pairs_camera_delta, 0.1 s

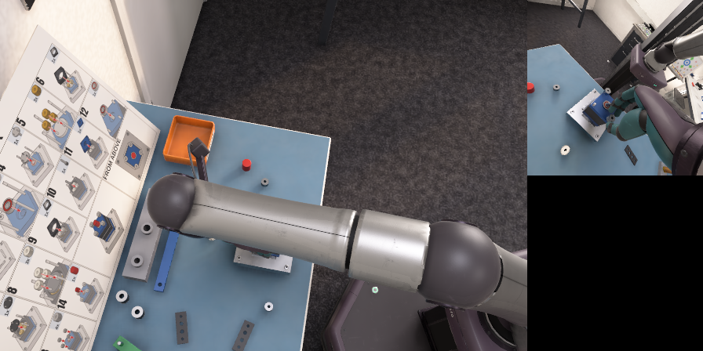R -17 104 847, -6 41 91, 100 -4 8, 17, tips 15 31 125, 24 63 125, 7 62 126, -10 40 66, -22 39 60. Base. Camera 925, 6 -42 -91

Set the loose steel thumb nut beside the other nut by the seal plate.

position x=+0 y=+2 z=+3 rotation rx=-0.8 ry=+1.8 rz=+2.8 grip=+1 thumb thumb_x=+0 thumb_y=+0 thumb_z=+0 index index_x=+0 index_y=+0 index_z=+0 ring ring_x=+0 ring_y=+0 ring_z=+0 little little_x=+0 little_y=+0 little_z=-1 | base forward=+0 left=+0 turn_left=+0.0
